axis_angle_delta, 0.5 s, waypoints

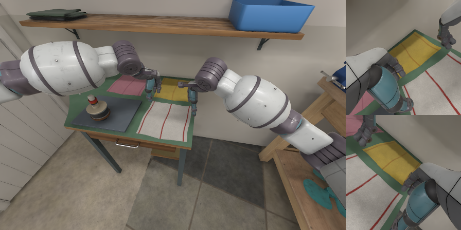R 755 -81 812, -1 0 -100, 100 6 -1, 89, tips 21 -10 153, 30 100 155, 6 100 155. L 783 120 848, 0 0 -100, -96 29 0, 61, tips 22 -17 153, 29 -99 155, 6 -98 155. Base. Head 2 46. Camera 256 3 1239, 69 2 -72, 3 -100 0

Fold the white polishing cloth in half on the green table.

right position: 2.1 1.1 -2.2; rotation: 0.39 -0.92 -0.04 0.2; gripper: 7.9; thumb: 0.0 0.3 0.1; index: 0.0 -0.8 0.0; middle: 0.0 -0.8 0.0
left position: 2.8 1.1 -4.7; rotation: 0.25 -0.19 0.95 1.8; gripper: 4.7; thumb: 0.0 -0.7 0.0; index: 0.0 0.7 0.0; middle: 0.0 0.7 0.0
base: 0.0 0.0 0.0
